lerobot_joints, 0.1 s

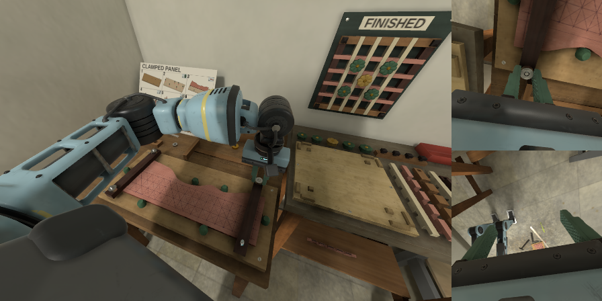R joints 156 83 -105 124 104 -103 42, 379 -399 955, 0 1 -100, 1 -100 -1, 110. L joints 122 26 -85 98 -90 95 80, 513 87 867, 0 1 -100, -14 99 1, 21. Torso joints 322. Base. Head 29 41. Camera 215 40 1230, 66 36 -66, 48 -88 0
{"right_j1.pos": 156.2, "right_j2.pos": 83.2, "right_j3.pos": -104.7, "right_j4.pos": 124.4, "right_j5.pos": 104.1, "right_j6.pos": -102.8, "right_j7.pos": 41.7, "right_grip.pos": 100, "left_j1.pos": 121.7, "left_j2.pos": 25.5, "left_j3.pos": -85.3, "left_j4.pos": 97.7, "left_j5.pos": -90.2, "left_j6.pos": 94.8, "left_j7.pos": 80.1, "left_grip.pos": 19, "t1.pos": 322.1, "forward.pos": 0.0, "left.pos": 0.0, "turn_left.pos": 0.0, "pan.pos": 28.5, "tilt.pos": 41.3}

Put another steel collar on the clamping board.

{"right_j1.pos": 156.2, "right_j2.pos": 83.2, "right_j3.pos": -104.7, "right_j4.pos": 124.4, "right_j5.pos": 104.1, "right_j6.pos": -102.8, "right_j7.pos": 41.7, "right_grip.pos": 100, "left_j1.pos": 121.0, "left_j2.pos": 25.6, "left_j3.pos": -85.6, "left_j4.pos": 97.8, "left_j5.pos": -90.9, "left_j6.pos": 94.2, "left_j7.pos": 80.1, "left_grip.pos": 0, "t1.pos": 322.1, "forward.pos": 0.0, "left.pos": 0.2, "turn_left.pos": 0.0, "pan.pos": 28.5, "tilt.pos": 41.3}
